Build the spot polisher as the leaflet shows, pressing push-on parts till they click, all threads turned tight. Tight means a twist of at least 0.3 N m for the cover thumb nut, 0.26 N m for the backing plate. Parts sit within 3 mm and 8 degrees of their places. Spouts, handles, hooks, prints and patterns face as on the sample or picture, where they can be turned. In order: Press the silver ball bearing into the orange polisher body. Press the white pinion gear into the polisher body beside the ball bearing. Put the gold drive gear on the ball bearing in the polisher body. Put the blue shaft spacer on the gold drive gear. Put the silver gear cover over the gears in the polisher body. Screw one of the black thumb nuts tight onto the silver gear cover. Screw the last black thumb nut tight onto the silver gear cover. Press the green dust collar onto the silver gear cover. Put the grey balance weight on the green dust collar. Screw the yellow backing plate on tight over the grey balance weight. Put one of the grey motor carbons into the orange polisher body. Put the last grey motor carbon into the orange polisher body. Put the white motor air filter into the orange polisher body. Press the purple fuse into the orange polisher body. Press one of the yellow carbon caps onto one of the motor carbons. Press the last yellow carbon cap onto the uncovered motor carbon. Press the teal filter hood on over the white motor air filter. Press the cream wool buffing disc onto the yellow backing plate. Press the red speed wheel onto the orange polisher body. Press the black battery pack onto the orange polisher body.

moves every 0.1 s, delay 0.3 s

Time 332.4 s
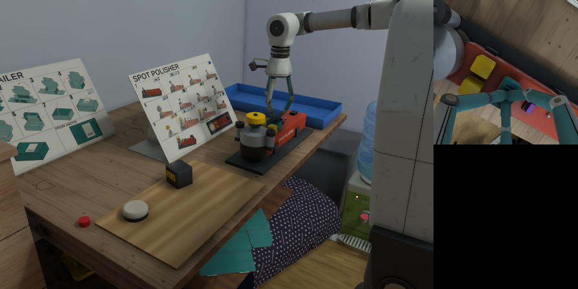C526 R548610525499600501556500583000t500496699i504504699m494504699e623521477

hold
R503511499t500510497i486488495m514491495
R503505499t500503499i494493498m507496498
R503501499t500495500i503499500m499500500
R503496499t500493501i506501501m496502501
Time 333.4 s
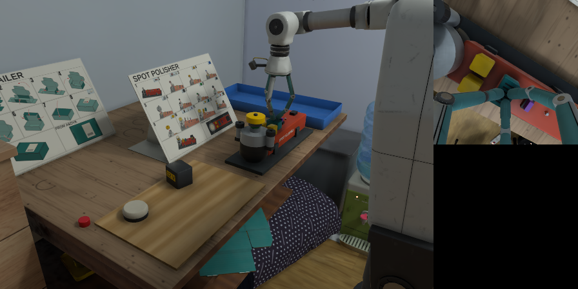C526 R548606525500600500556500583008t500489699i509505699m491505699e623520477

R473452470t500487500i511506500m489507500
R463469460t500484500i514508500m486508500
R457485455500501500500t500484500i515508500m485508500
R454499452t500484500i515509500m485508500
R454508452t500489500i511506500m489506500
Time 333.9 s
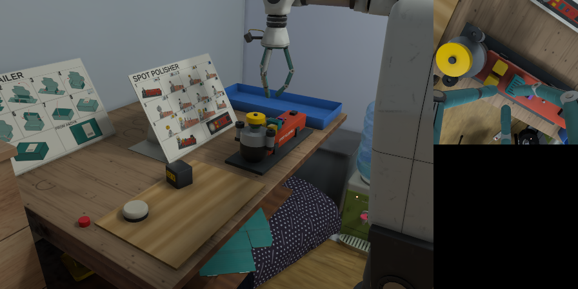C526 R541585518500600500556500583031t500477699i519511699m481511699e622515478

R454514452t500494500
R455517452e465500507
R455518452500501500500e463499506
R455518452
R455518453
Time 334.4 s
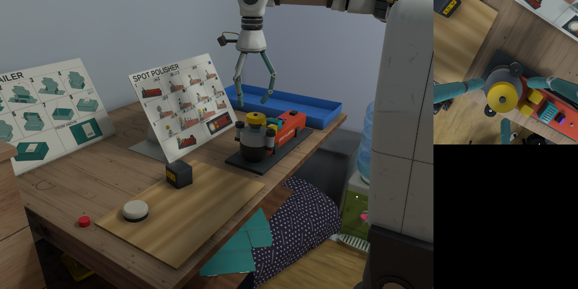C526 R519588496500600500557500582072t500458699i537521699m463521699e607514482

R455518453
R456519453
R456518452
R455518452e449506495
R455518453500501501500e450506493
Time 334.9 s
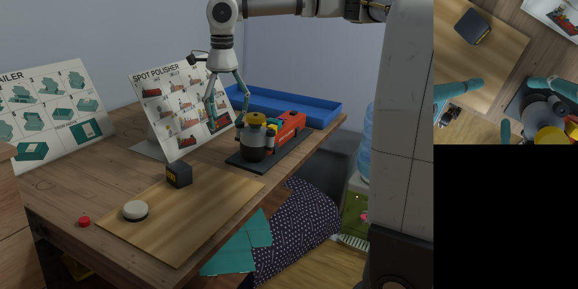C526 R501595478500600500558499582072t500458699i537521699m463521699e591515483

R455519453e449507490
R456519453
R455518453
R455518453
R455518453
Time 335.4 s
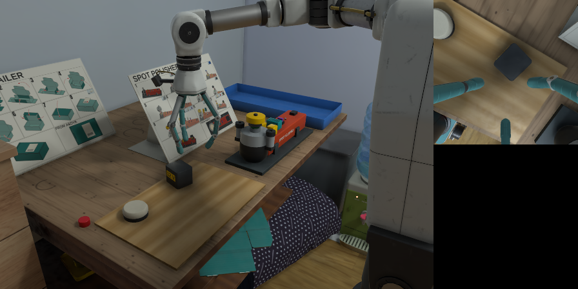C526 R480604458500600500559500581072t500458699i537521699m463521699e567517481

R456518453
R456519453500501501500
R459520456
R468523466
R480525478
